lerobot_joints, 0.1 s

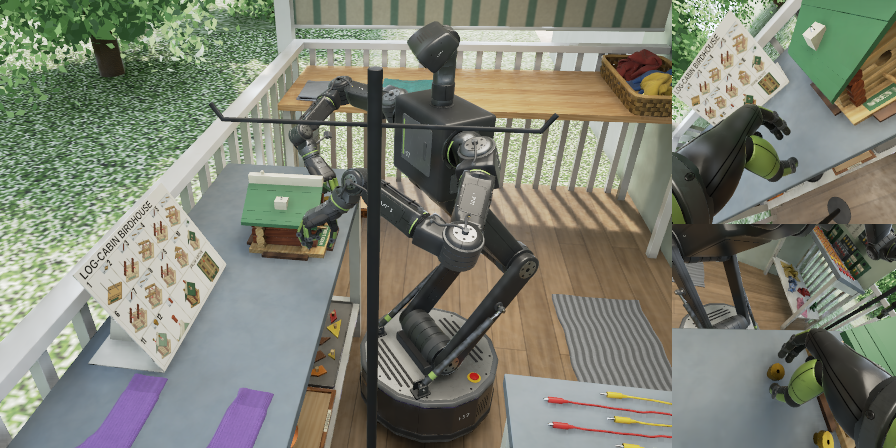R joints 63 82 -80 122 116 -67 -78, 282 -263 39, -1 1 -100, -29 96 1, 43, tips 15 18 124, 24 75 125, 6 76 125, -10 40 66, -21 40 59. L joints 69 50 -64 121 61 -75 33, 463 132 131, 3 3 -100, -84 54 -1, 37, tips 15 -21 124, 24 -73 125, 7 -73 125, -10 -40 66, -21 -39 60. Torso joints 386. Base. Camera 881 1273 942, -32 -79 -53, -92 39 -3
{"right_j1.pos": 63.2, "right_j2.pos": 82.0, "right_j3.pos": -79.7, "right_j4.pos": 121.7, "right_j5.pos": 115.8, "right_j6.pos": -66.7, "right_j7.pos": -77.9, "right_grip.pos": 44, "right_thumb_x.pos": 15.1, "right_thumb_y.pos": 17.8, "right_thumb_z.pos": 123.8, "right_index_x.pos": 23.7, "right_index_y.pos": 75.4, "right_index_z.pos": 125.1, "right_middle_x.pos": 6.2, "right_middle_y.pos": 75.6, "right_middle_z.pos": 125.0, "right_ring_x.pos": -10.2, "right_ring_y.pos": 39.9, "right_ring_z.pos": 66.0, "right_little_x.pos": -21.2, "right_little_y.pos": 39.6, "right_little_z.pos": 59.1, "left_j1.pos": 68.8, "left_j2.pos": 49.6, "left_j3.pos": -63.8, "left_j4.pos": 120.5, "left_j5.pos": 60.8, "left_j6.pos": -74.6, "left_j7.pos": 33.2, "left_grip.pos": 39, "left_thumb_x.pos": 15.4, "left_thumb_y.pos": -21.1, "left_thumb_z.pos": 123.9, "left_index_x.pos": 23.8, "left_index_y.pos": -73.1, "left_index_z.pos": 125.2, "left_middle_x.pos": 6.5, "left_middle_y.pos": -73.3, "left_middle_z.pos": 125.0, "left_ring_x.pos": -10.2, "left_ring_y.pos": -40.4, "left_ring_z.pos": 66.2, "left_little_x.pos": -21.2, "left_little_y.pos": -38.9, "left_little_z.pos": 59.5, "t1.pos": 385.6, "forward.pos": 0.0, "left.pos": 0.0, "turn_left.pos": 0.0}

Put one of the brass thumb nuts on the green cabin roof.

{"right_j1.pos": 62.0, "right_j2.pos": 81.7, "right_j3.pos": -80.4, "right_j4.pos": 121.1, "right_j5.pos": 114.9, "right_j6.pos": -65.4, "right_j7.pos": -78.9, "right_grip.pos": 45, "right_thumb_x.pos": 15.2, "right_thumb_y.pos": 17.9, "right_thumb_z.pos": 123.8, "right_index_x.pos": 23.7, "right_index_y.pos": 75.5, "right_index_z.pos": 125.1, "right_middle_x.pos": 6.2, "right_middle_y.pos": 75.7, "right_middle_z.pos": 125.0, "right_ring_x.pos": -10.3, "right_ring_y.pos": 39.8, "right_ring_z.pos": 66.0, "right_little_x.pos": -21.6, "right_little_y.pos": 39.6, "right_little_z.pos": 58.5, "left_j1.pos": 68.8, "left_j2.pos": 49.7, "left_j3.pos": -63.8, "left_j4.pos": 120.6, "left_j5.pos": 60.8, "left_j6.pos": -74.6, "left_j7.pos": 33.2, "left_grip.pos": 39, "left_thumb_x.pos": 15.4, "left_thumb_y.pos": -21.1, "left_thumb_z.pos": 123.9, "left_index_x.pos": 23.8, "left_index_y.pos": -73.3, "left_index_z.pos": 125.1, "left_middle_x.pos": 6.6, "left_middle_y.pos": -73.3, "left_middle_z.pos": 124.9, "left_ring_x.pos": -10.3, "left_ring_y.pos": -40.4, "left_ring_z.pos": 65.4, "left_little_x.pos": -20.8, "left_little_y.pos": -38.8, "left_little_z.pos": 59.6, "t1.pos": 385.6, "forward.pos": 0.1, "left.pos": 0.1, "turn_left.pos": 0.0}
